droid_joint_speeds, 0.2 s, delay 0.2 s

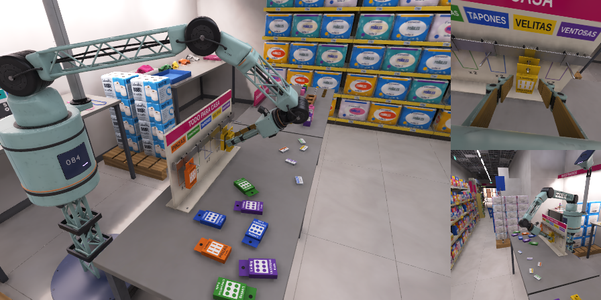R joints -27 76 57 23 100 -160, 653 463 1004, -84 0 -55, 0 100 0, 74. Torso joints 340. Base. Camera 1067 -562 1574, -36 79 -50, 91 41 -1

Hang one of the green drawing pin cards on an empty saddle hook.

[0.22, -0.23, 0.28, 0.05, -0.45, 0.05, 0.58, 0.000, 0.000, 0.000, 0.00]
